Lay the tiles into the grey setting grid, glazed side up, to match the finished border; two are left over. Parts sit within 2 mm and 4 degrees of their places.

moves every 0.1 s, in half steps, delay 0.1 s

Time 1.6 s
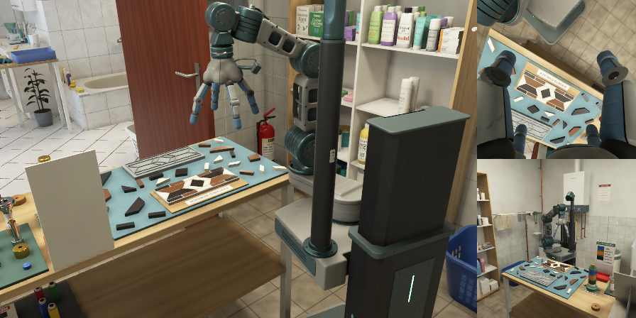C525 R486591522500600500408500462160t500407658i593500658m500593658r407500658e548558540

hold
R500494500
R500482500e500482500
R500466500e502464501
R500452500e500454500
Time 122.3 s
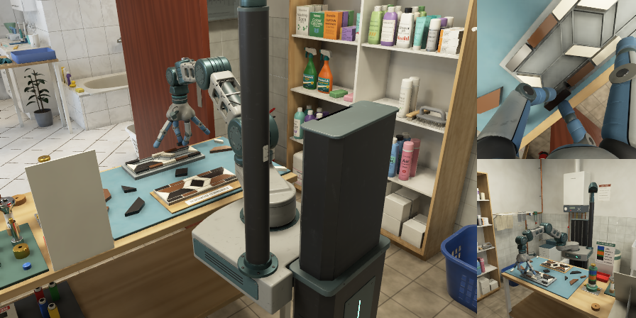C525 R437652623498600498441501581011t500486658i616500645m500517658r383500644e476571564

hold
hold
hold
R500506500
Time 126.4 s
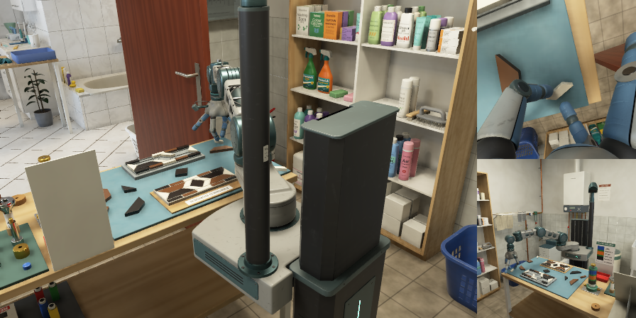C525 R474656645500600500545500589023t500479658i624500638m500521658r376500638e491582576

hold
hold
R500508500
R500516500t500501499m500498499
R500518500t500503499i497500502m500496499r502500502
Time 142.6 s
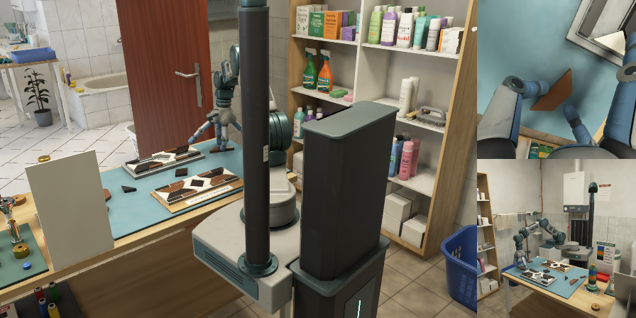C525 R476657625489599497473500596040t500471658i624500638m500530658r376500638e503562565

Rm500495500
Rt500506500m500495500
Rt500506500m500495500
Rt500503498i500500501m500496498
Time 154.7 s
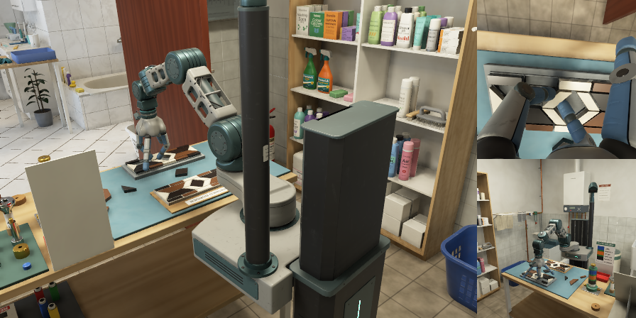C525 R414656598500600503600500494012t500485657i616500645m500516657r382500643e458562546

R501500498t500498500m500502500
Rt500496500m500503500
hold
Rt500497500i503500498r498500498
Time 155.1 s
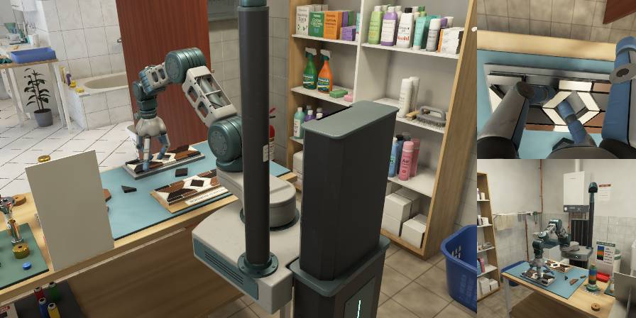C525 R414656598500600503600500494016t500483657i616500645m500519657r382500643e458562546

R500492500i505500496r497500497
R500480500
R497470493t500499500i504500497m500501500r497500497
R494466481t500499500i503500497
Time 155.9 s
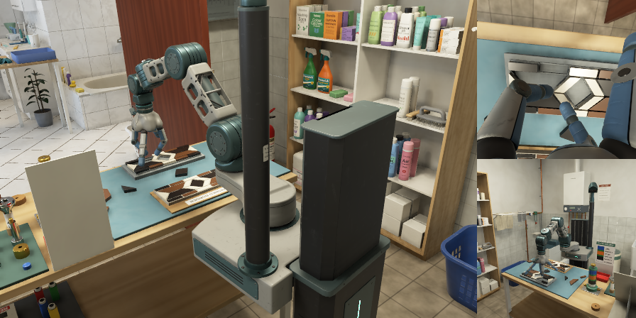C525 R412649590500600503600500495022t500479657i623500639m500521657r377500639e459556541

R468500384496496499500
R468500379496494499500e498476447
R468500379494494501500
R470500383494494501500
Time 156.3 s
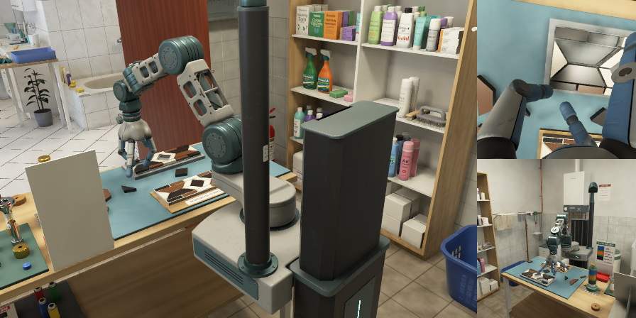C525 R405649566500600500600500499023t500479657i624500639m500521657r376500638e458550529

R467500381496494499500
R465500380496494499500
R469500382496494499500
R468500384494494501500
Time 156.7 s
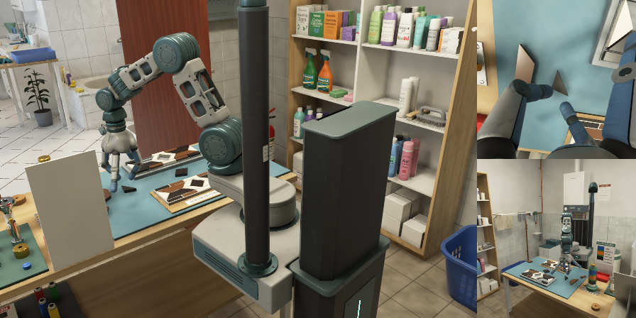C525 R399649540500600497600500503023t500479657i624500638m500521657r376500638e456547517

R470506390494494501500
R474520405496496499500
R481530427496496499500
R488534452
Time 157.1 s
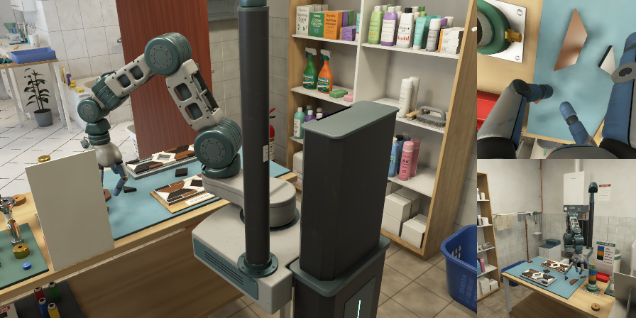C525 R393650517500600494600500506023t500479657i624500638m500521657r376500638e452546508

R494526474
hold
hold
hold
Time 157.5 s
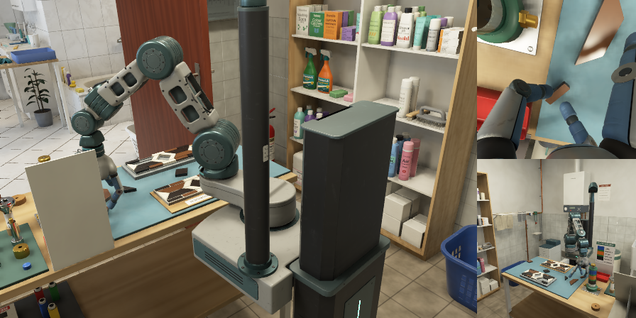C525 R391656510500600493600500508023t500479657i624500638m500521657r376500638e448547505

hold
hold
R500510500
R501518498m500499500
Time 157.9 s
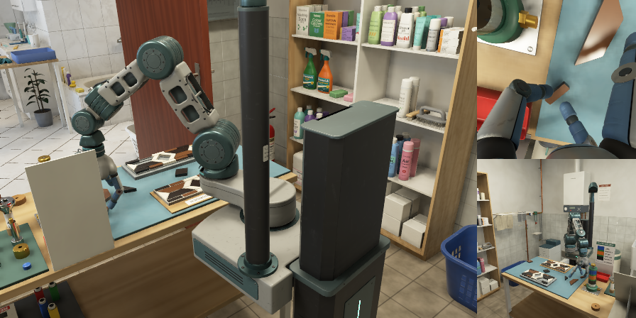C525 R391656510500600493600500508023t500479657i624500638m500521657r376500638e448547505

R501518498t500502499i499500501m500497498r501500501
R500514500t500504500i500500499m500495500r500500499
hold
Rt500504501i501500499m500497501r499500499
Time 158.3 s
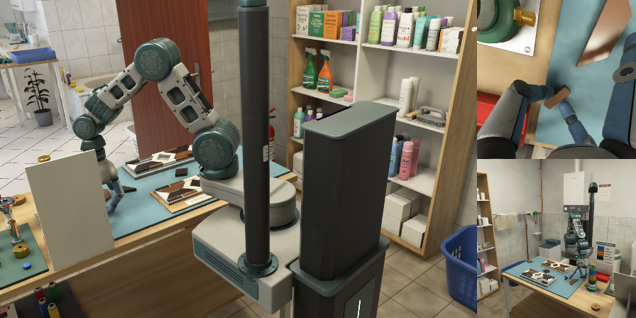C525 R392659510500600493600500508017t500482657i623500639m500518657r377500639e447549506

Rt500504500m500496500
Rt500505500m500495500
Rt500502499i499500501m500497499r501500501
Ri496500504m500497498r504500504
R500498500i494500505r506500505
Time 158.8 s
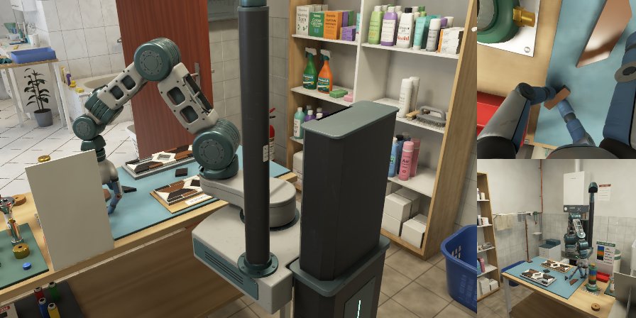C525 R392659510500600493600500508012t500485658i624500638m500516658r376500638e447549506

R500494500
R500484500r504500503
R502474501500498500500i497500502r503500502
R503466512500490500500
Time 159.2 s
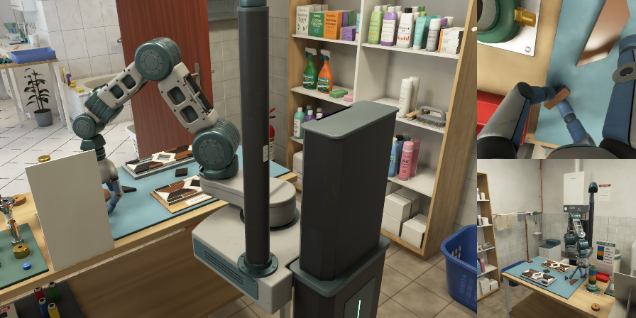C525 R392658510500600493600500508012t500484658i618500643m500516658r382500643e447548505

R505462528500480500500
R508466555500464500500
R510472576500448500500
R515486599501434498500
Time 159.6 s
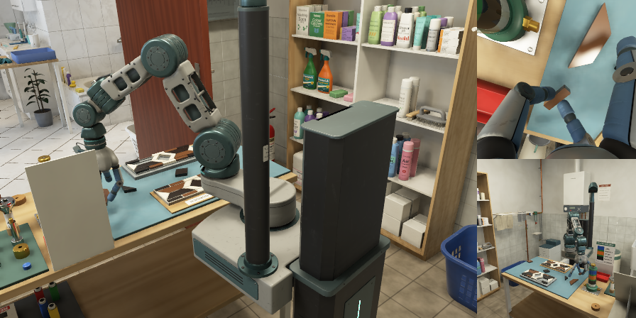C525 R392650516501600493597501523012t500484658i616500644m500516658r384500644e451547508

R519494614503422500500
R519500622502416501500
R519500622502416501500
R519500622502416501500
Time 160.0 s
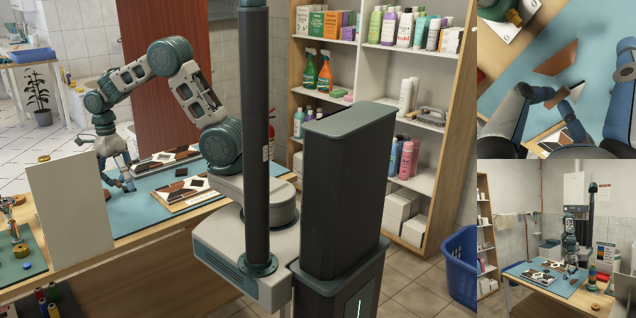C525 R396648539504600496572500570012t500484658i616500644m500516658r384500644e453550519

R519500622502416501500
R519500622502416501500
R519500622502416501500
R519500622500416500500
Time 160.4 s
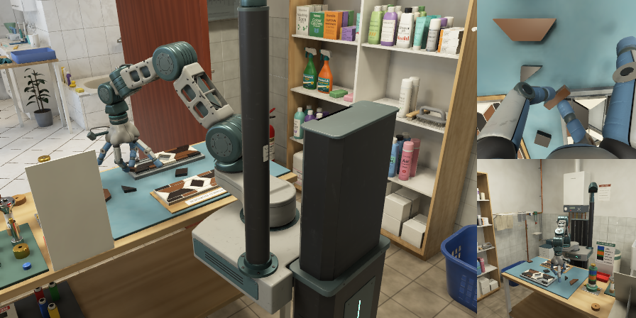C525 R399648565505600499519500598012t500484658i616500644m500516658r384500644e453555531

R518500619500418500500
R518502606500426503500
R514504586500438503500
R509514560502456501500
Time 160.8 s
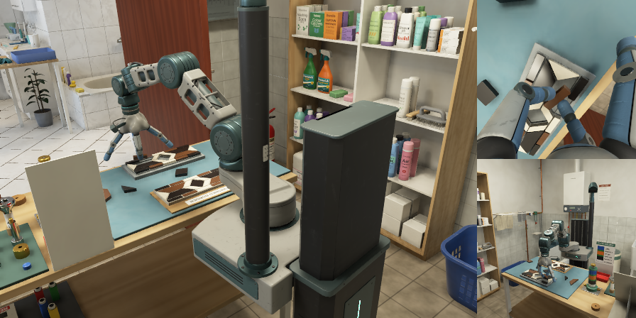C525 R403649590504600501461501592012t500484658i616500644m500516658r384500644e453565544

R505524538502474501500
R502518518502488501500
R501506506
hold
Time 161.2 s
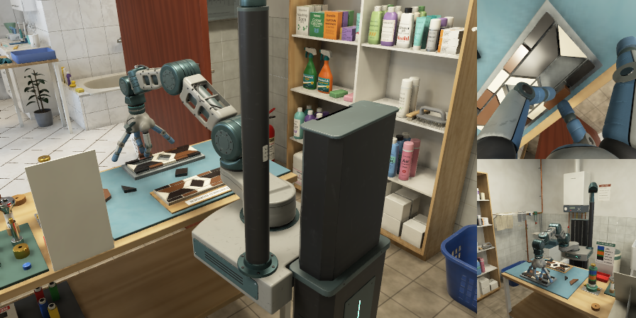C525 R404652599503600502441500581012t500484658i616500644m500516658r384500644e453570549

hold
hold
R500506500
R498514499
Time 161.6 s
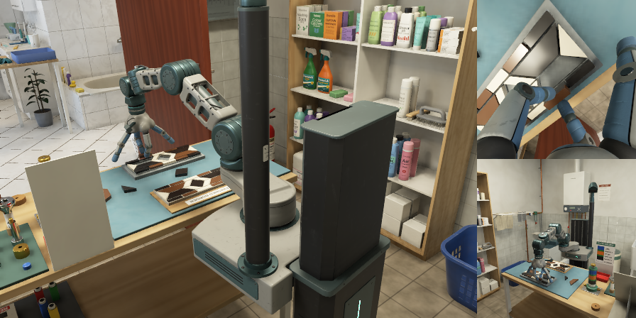C525 R404652599503600502441500581012t500484658i616500644m500516658r384500644e453570549

R498516499501502498500
R498512499
R498508499500500500500
R502506501
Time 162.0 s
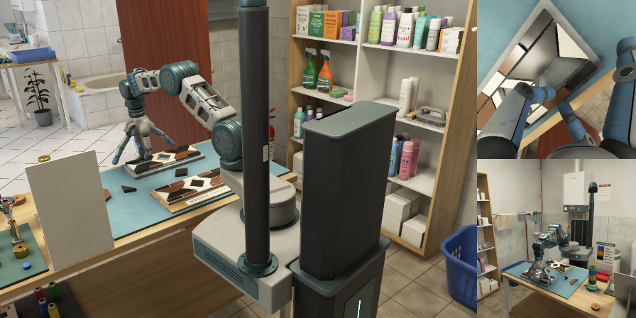C525 R404655599504600502442500582012t500484658i616500644m500516658r384500644e452571549

hold
hold
R502500501
hold
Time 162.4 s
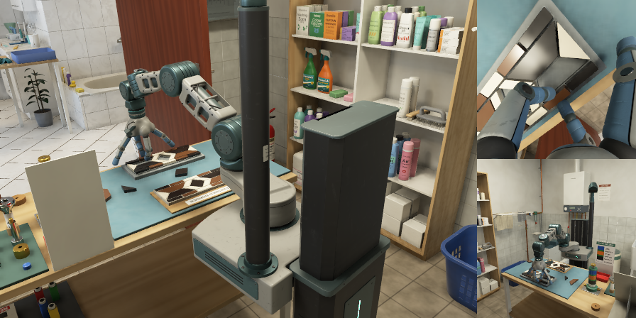C525 R404656599503600502442500581012t500485658i616500644m500515657r384500644e452572550

hold
hold
Rm500498499r500500501
Rt500501500m500499500
Rt500499500m500501500r501500500
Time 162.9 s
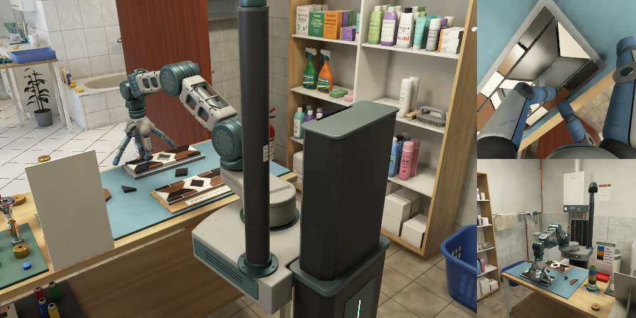C525 R404656599503600502442500581012t500485658i616500644m500516658r383500644e452572550

Rt500497500m500503500r501500500
Rt500496500m500504500
Rr499500499
Rt500498500i504500497m500502500r495500496
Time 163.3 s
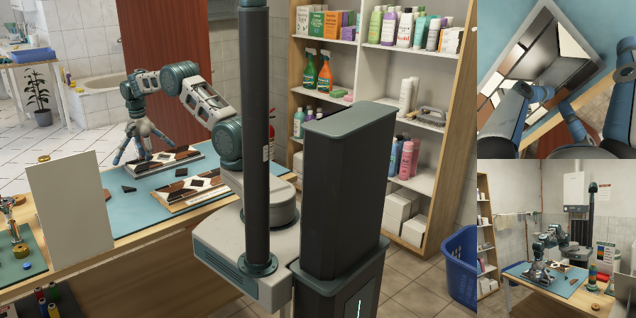C525 R404656599503600502442500581017t500482658i616500644m500518658r384500645e452572550

Ri506500495r494500495
R500498500i506500495r494500495
R500486500i505500496
R500474497500498500500t500495500m500505500
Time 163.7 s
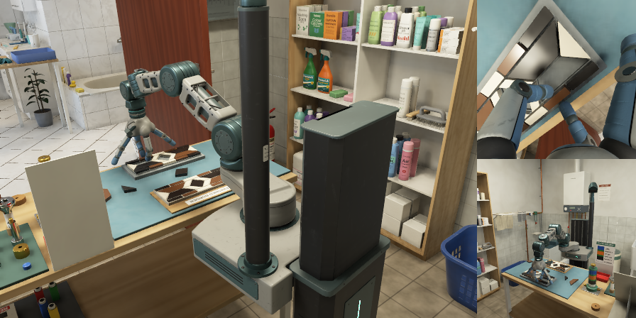C525 R404656599503600502442500581021t500480658i621500641m500520658r379500641e452572550

R495466487500492500500t500490500m500510500r499500499e510490493
R491468471500482500500e510482485
R483480448499466502500e507470473
R472492426499448502500e501466464
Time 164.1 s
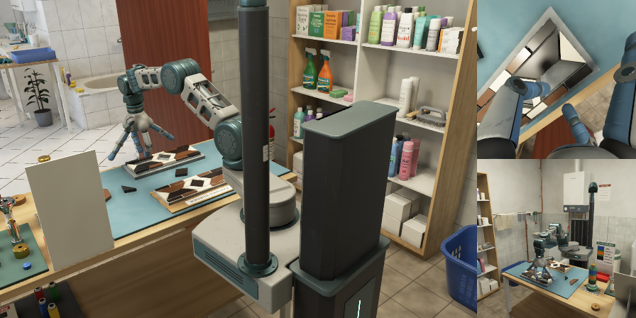C525 R403650596503600503437500577037t500472658i624500638m500528658r377500639e454569548

R464498403497432500500e498468454
R461500389497424500500e498472452
R457500381497420500500
R457500381497418500500
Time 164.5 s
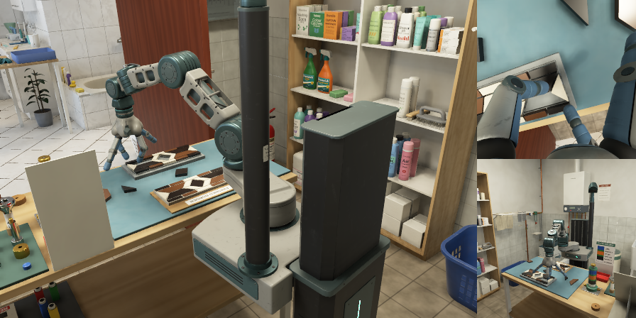C525 R397649577501600502409500541041t500470658i624500638m500530658r376500638e454562539

R455500380497418500500
R458504384497420500500
R463514397498430499500
R468526414498442499500
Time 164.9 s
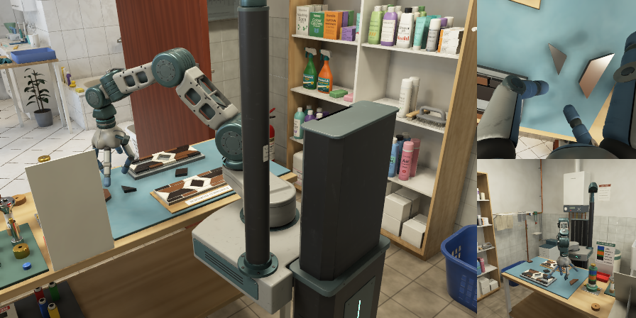C525 R388649552500600501402500482041t500470658i624500638m500530658r376500638e452559528

R477532439498460499500
R488532462498474499500
R494520484
hold
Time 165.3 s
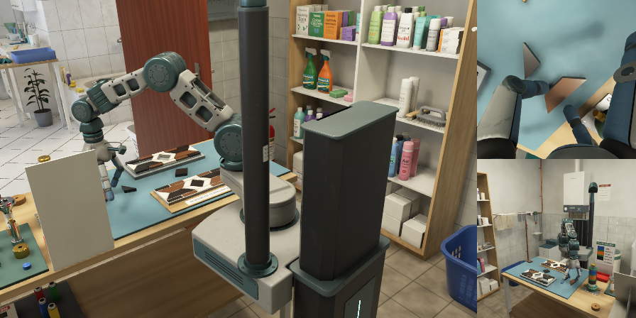C525 R383655538500600501413501451041t500470658i624500638m500530658r376500638e447560522

R500500500499500502500
hold
hold
R500508500
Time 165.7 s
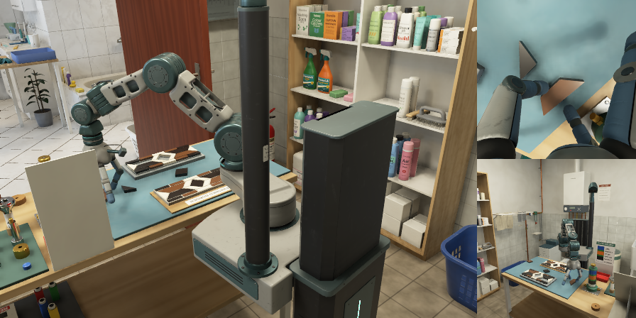C525 R383656537500600500413500450041t500470658i624500638m500530658r376500638e447561522

R501516498t500502499m500498499
R503518500t500502500m500499500
R500514500t500505500m500495500
hold
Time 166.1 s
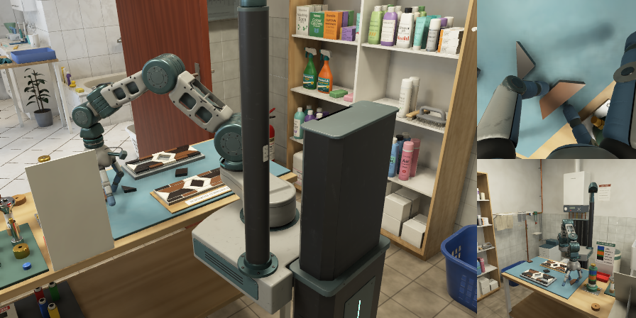C525 R383659537500600500413500450039t500471657i624500638m500529657r376500638e446561522

R500502500t500505500m500495500
Rt500505500m500495500
Rt500501499m500498499
Rt500503498i497500503m500493497r503500503
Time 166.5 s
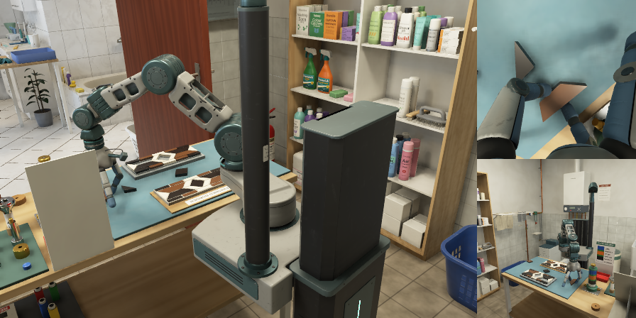C525 R383659537500600500413500450030t500476658i624500638m500525658r376500638e446562522

Ri494500505r506500505
R500496500t500505498i493500506m500493497r507500506
R500492500i494500505r507500505
R500482500i493500505r507500505
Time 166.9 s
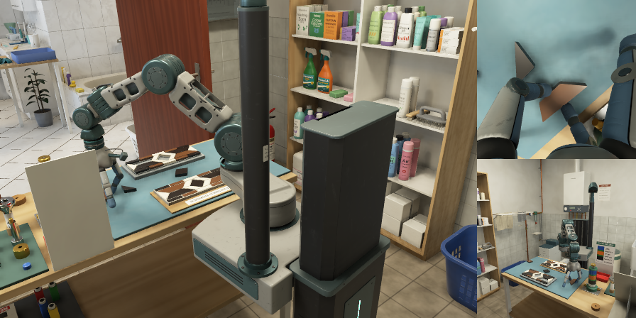C525 R383659537500600500413500450029t500476657i618500643m500524657r382500643e446562522

R500472503500502500500t500504499r507500505
R505466511500510500500i495500503r506500504
R509464521500520500500i495500503r505500503
R517466544500534500500
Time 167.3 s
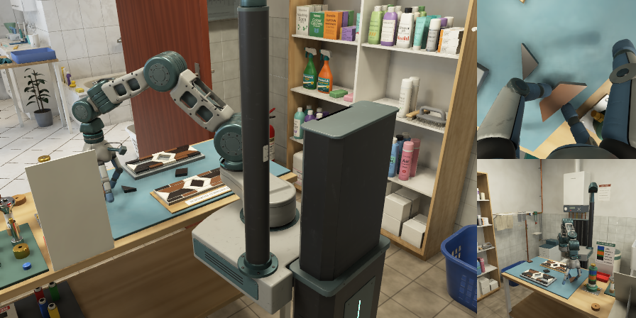C525 R384653538500600500411500454029t500476658i611500648m500524657r390500649e448560522

R527470566500550500500
R533484585498566499500
R538494596498576499500
R541500601500580500500
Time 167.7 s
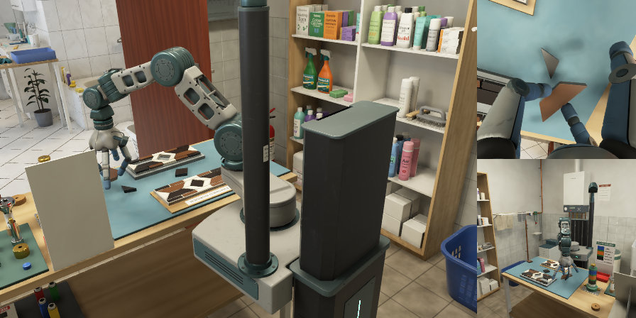C525 R389648553500600500400500493029t500476658i609500649m500524657r392500650e452558527

R542500603500580500500e521512547
R542500603501580498500e517520549
R540500599501580498500
R536500587502572501500
